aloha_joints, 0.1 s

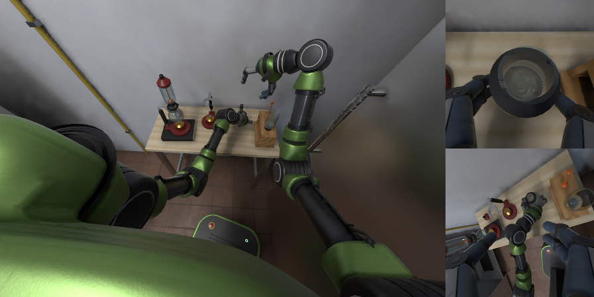R joints -19 47 102 50 -96 139, 627 93 372, 26 38 -89, -2 -92 -40, 76, tips 0 -47 146, 12 46 147, -12 46 147. L joints -3 20 85 36 -64 84, 736 145 40, 62 10 -78, 16 -99 0, 75, tips 0 48 145, 12 -43 147, -12 -45 146. Torso joints 501. Camera 99 25 751, 49 19 -85, 36 -93 0
[-0.056, 0.349, 1.486, 0.622, -1.123, 1.467, 0.60, 0.000, 0.048, 0.145, 0.012, -0.043, 0.147, -0.012, -0.045, 0.146, -0.327, 0.814, 1.775, 0.877, -1.678, 2.420, 0.60, 0.000, -0.047, 0.146, 0.012, 0.046, 0.147, -0.012, 0.046, 0.147, 0.501]

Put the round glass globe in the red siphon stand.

[-0.054, 0.346, 1.503, 0.617, -1.133, 1.478, 0.47, 0.000, 0.024, 0.143, 0.012, -0.024, 0.144, -0.012, -0.026, 0.145, -0.327, 0.814, 1.776, 0.877, -1.678, 2.421, 0.61, 0.000, -0.048, 0.146, 0.012, 0.046, 0.147, -0.012, 0.046, 0.147, 0.501]
